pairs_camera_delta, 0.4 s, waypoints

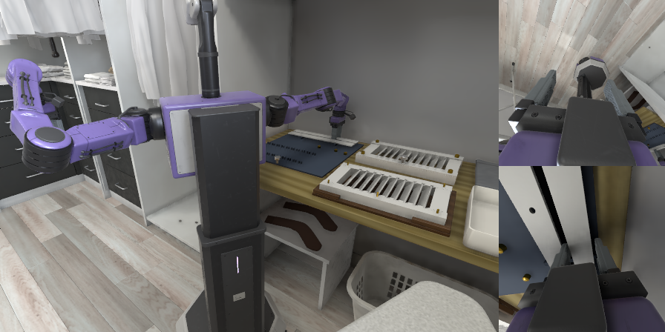R 499 -167 1586, 2 92 40, 64 -32 70, 49. L -663 -78 902, 2 92 40, 32 -39 86, 94. Base. Camera 528, -2 -92 -40

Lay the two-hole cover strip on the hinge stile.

R: position x=+0 y=-7 z=-3 grip=-19 | L: position x=+0 y=+1 z=-1 rotation rx=-0.1 ry=+0.3 rz=+0.3 | base forward=+0 left=+0 turn_left=+0.0
